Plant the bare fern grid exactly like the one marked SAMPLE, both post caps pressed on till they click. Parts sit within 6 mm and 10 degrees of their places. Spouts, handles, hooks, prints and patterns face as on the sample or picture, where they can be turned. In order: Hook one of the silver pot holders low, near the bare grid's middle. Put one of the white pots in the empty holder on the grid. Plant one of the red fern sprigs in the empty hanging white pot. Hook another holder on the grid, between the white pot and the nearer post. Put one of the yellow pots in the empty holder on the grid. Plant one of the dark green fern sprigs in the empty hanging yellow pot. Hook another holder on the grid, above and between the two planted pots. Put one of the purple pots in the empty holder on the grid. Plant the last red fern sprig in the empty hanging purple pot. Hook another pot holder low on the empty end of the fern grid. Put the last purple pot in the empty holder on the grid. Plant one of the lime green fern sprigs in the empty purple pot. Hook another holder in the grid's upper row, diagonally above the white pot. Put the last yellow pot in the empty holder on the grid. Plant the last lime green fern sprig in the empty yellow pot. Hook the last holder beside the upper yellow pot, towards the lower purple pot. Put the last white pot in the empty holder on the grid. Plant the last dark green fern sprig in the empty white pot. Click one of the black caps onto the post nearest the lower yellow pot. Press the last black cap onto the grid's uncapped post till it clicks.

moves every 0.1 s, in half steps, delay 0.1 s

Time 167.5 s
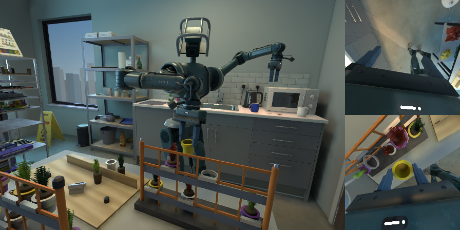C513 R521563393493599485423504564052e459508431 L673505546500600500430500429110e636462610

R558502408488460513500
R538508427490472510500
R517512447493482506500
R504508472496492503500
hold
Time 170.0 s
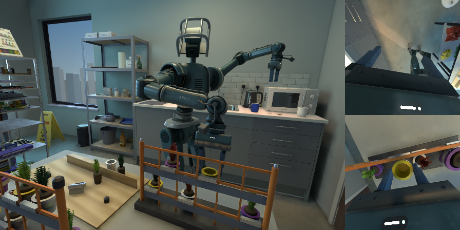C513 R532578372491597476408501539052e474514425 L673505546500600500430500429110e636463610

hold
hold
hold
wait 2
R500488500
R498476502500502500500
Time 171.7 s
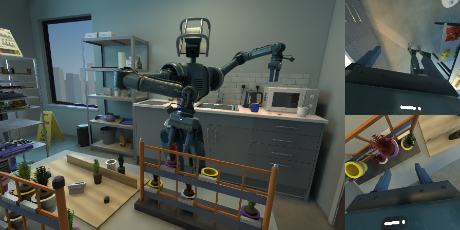C513 R503571403479596481424496565064e446505439 L673505546500600500430500429110e636463610

R379520538498530509500e439466570
R378520530498532509500
R378520524496532509500
R375520520494530509500
R377522516492530510500
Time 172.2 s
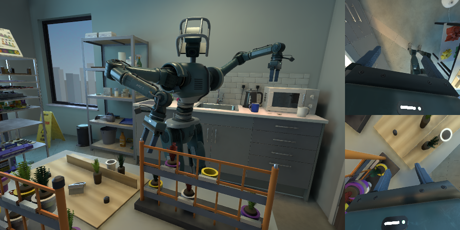C513 R470577414466593487447493584064e431495458 L673505546500600500430500429110e636462610

R376524514492530510500e480478549
R376524514490530510500e484486542
R378526513490530510500e489488533
R386528512490528510500e494490522
R398530509492524510500e496500511
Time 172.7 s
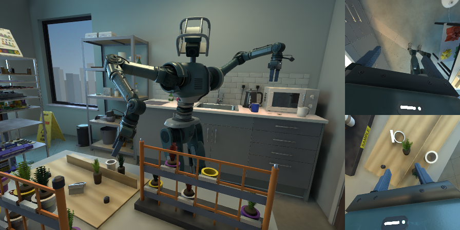C513 R432584418454588491477498597064e425489472 L673505546500600500430500429110e636462610

R426530505493516508500
R456528503495510505500
R482516502
R496504501
R500500500
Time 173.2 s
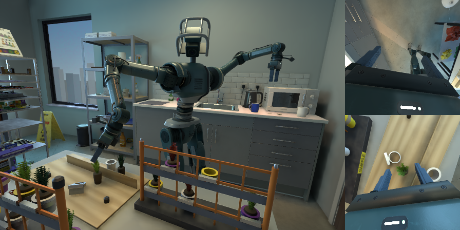C513 R418591419448585493488501599064e425490471 L673505546500600500430500429110e636462610

hold
R500500500500500500486
hold
hold
hold
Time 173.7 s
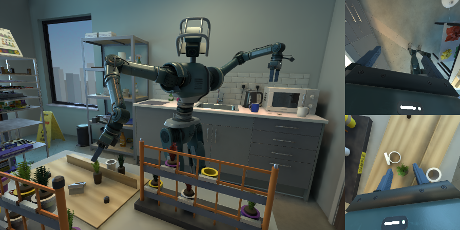C513 R418591419448585493488501599050e425490471 L673505546500600500430500429110e636462610

hold
hold
R500520498
R499542496
R499558494500502498500
R499564496
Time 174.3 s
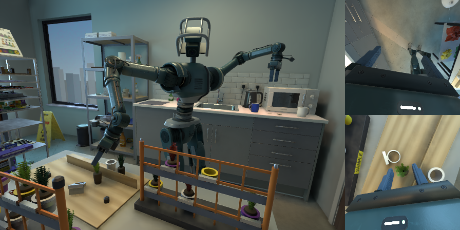C513 R418599419449586493488501599050e427493466 L673505546500600500430500429110e636462610

R500558498502500500500
R500546498
R500532498500500500500
R500522500
hold
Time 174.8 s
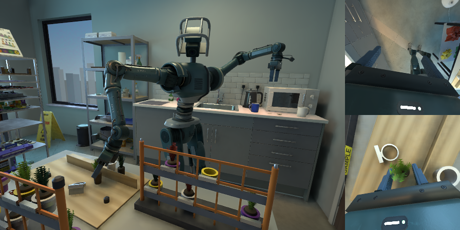C513 R418610418449586493488501599050e431498458 L673505546500600500430500429110e636462610

R500502500
hold
hold
R500500500500500500481
hold
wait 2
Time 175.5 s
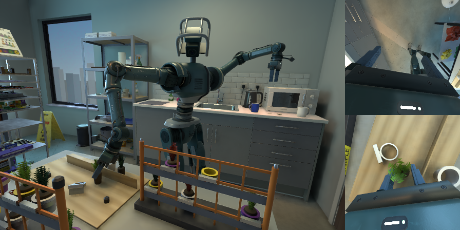C513 R418611418449586493488501599038e431499457 L673505546500600500430500429110e636462610

hold
hold
R500500500500500500497
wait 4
R500478500
R504458499
R523448495500494498500e481484537
R549444488502488498500
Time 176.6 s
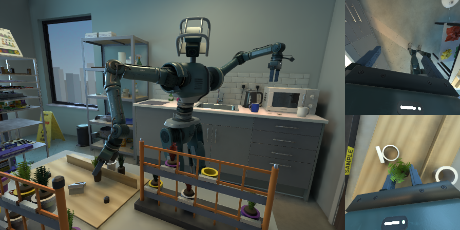C513 R418606418449586493488501599034e430496460 L673505546500600500430500429110e636462610

R577442480504480497500
R599444475503474495500
R612448478503472495500
R615452482503472495500
R617456483504472497500e511518475
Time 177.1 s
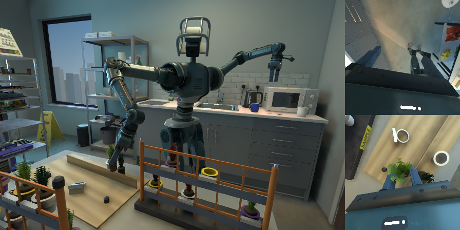C513 R440590413454588485469499595034e428493464 L673505546500600500430500429110e636462610

R620458487502470498500
R622458487502470498500
R620458487502470498500
R619460485500470498500
R619460483498470498500
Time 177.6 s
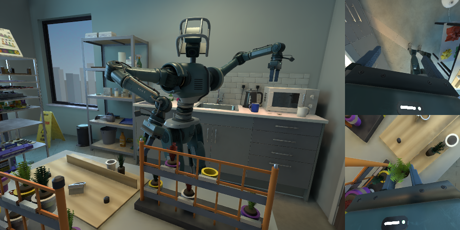C513 R473578409462589475443499582034e433499454 L673505546500600500430500429110e636463610

R620462477498470500500
R618462467498470500500
R613462454496470503500
R608462440495472503500
R599466426494472501500e576512451
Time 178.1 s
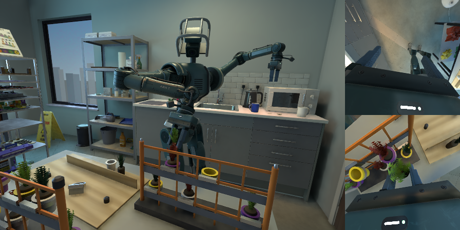C513 R509566399471588462421500561034e455508433 L673505546500600500430500429110e636463610

R590472414492472502500e571504460
R577480408493476504500e567504468
R561492413493480504500e558506475
R540504428494484501500e538506486
R519510447496490501500e525502491
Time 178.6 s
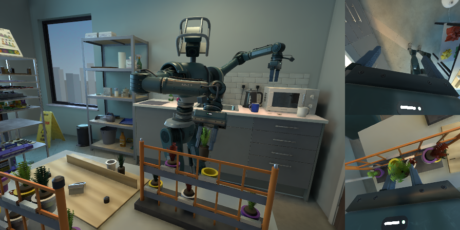C513 R531561377478585452409500542034e472510425 L674505546500600500430500429110e636462610

R504508472
hold
hold
hold
hold
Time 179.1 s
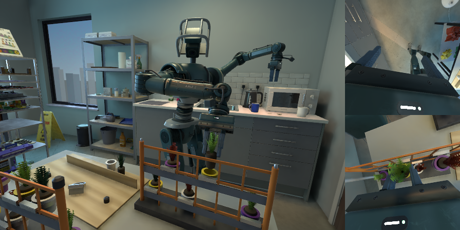C513 R532562372479584450408500539034e473510424 L673505546500600500430500429110e636463609

hold
hold
R499514496498500500500
R499528494
R499536496
R500534498
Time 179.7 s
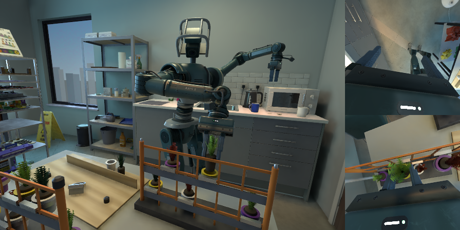C513 R532566371479584449408500539034e474511424 L673505546500600500430500429110e636463609

R500534498
R500530498
R498524500
R500516500
R500508500
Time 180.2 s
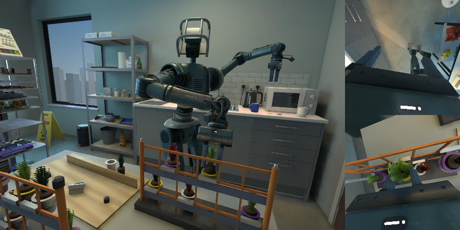C513 R532573371479583449408500539034e474513424 L673505546500600500430500429110e636463609

hold
hold
hold
R500500500500500500516
hold
hold
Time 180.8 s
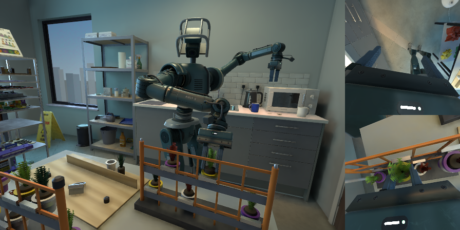C513 R532574371479583449408500539042e474514424 L673505546500600500430500429110e636463609

hold
hold
hold
hold
hold
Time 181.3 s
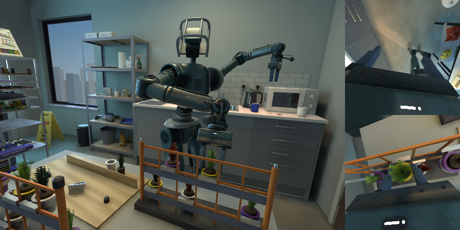C513 R532574371479583449408500539050e474514424 L673505546500600500430500429110e636463609

R513486532
R524474564
R505478573502496502500
R475492565507490503500
R440502564509486502500
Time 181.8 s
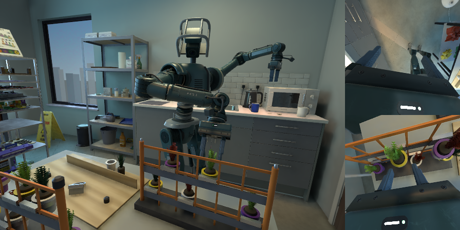C513 R532571385480584450407499536050e470513426 L674505546500600500430500429110e636463609

R414508565511484502500
R401512562510484500500
R395516555510482500500
R391520545510482500500
R389524538510482500500
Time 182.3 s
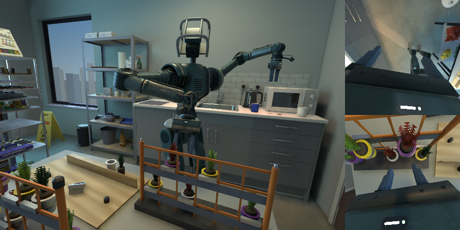C513 R508574400487588454402496521050e448507438 L673505546500600500430500429110e636463609

R389526527510482500500
R388530520508484500500e437452591
R388534511506484499500e454460583
R389536505505484497500e468462572
R388538501504486497500e478466560
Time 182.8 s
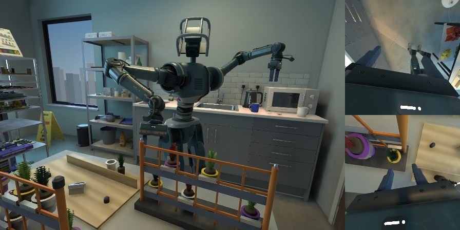C513 R474583406495591460400496503050e427492466 L673505546500600500430500429110e636462610

R389538495502486498500
R390540493502486498500
R394538494502486498500
R415530495500490498500
R436522499500492498500
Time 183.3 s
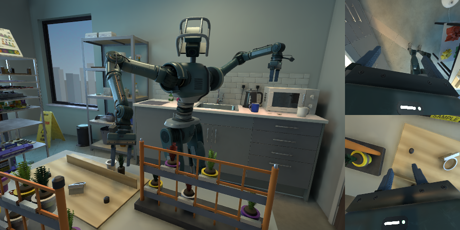C513 R447593405501592461400498491050e426486471 L673505546500600500430500429110e636462610

R447518501500492500500e512490479
R447516499500494500500e504500491
R441516500498494498500e487522517
R437516503496492499500e471544547
R438516507498492498500e469552558
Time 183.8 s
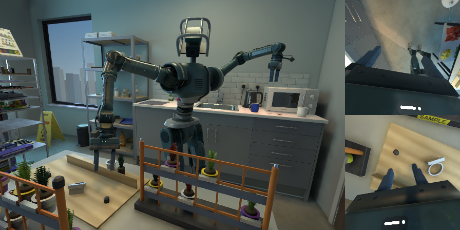C513 R431598405505591460401498485050e427485470 L674505546500600500430500429110e636462610

R435518512498490498500e472564561
R422522518494488499500e475576575
R423526522493490497500
R443526520495492497500
R468520513
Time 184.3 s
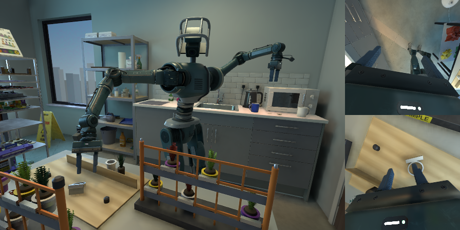C513 R411604409510590457403500477050e420505488 L673505546500600500430500429110e636462610

R487510505
hold
hold
R500498500498498500467
hold
R502500500500500500500
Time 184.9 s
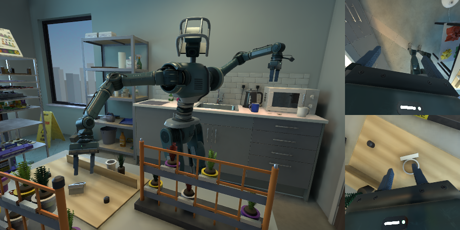C513 R408606411511589456403500475042e420511492 L673505546500600500430500429110e636462610

hold
hold
hold
hold
hold
R498522500500500502500
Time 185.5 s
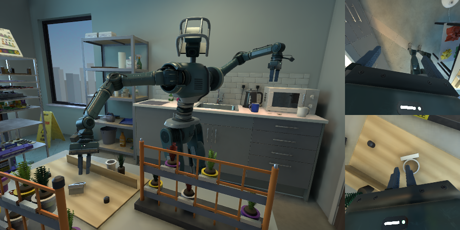C513 R409606411511589456403500475017e420511492 L673505546500600500430500429110e636462610

R498542500500502502500
R501550496
R501548494
R501538494
R501524496
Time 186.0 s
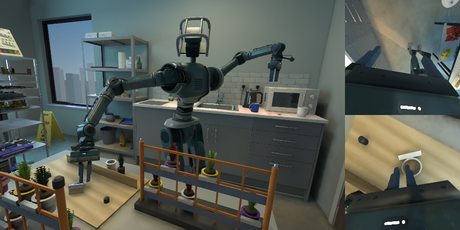C513 R409617410510589456403499476017e422520488 L673505546500600500430500429110e636462610

R502510498
R500502498
hold
hold
R500500500500500500483
hold
